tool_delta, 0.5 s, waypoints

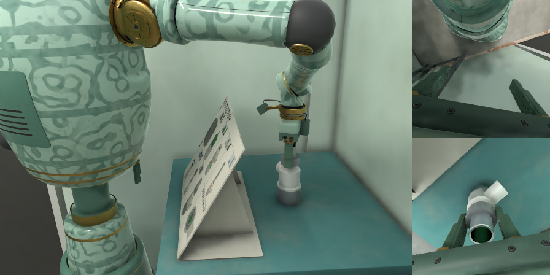R 211 409 865, 0 100 0, 37 0 93, 50. L -304 541 1060, 1 100 0, -86 1 50, 110. Base. Camera 537, -2 36 93, 100 4 0

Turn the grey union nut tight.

R500499512500500621490 L499499500500500500500 B500500500
